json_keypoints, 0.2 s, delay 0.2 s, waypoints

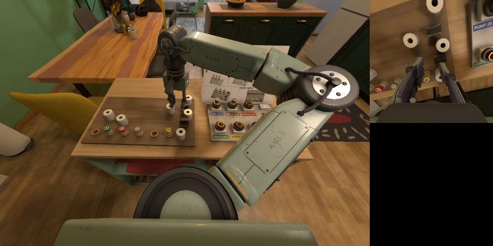R 632 37 143, 0 -1 -100, -28 -96 1, 36. Base. Head 1 53. Camera 230 1 537, 60 1 -80, 1 -100 0
{"arm": {"points": [632.0, 38.4, 262.5, 639.7, 64.5, 142.3, 624.2, 10.5, 142.8]}, "base": [0.0, 0.0, 0.000], "head": [0.014, 0.932]}

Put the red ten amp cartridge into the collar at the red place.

{"arm": {"points": [593.2, 158.9, 256.6, 600.7, 186.1, 136.6, 586.4, 131.7, 136.5]}, "base": [0.2, 0.3, 0.000], "head": [0.023, 0.923]}
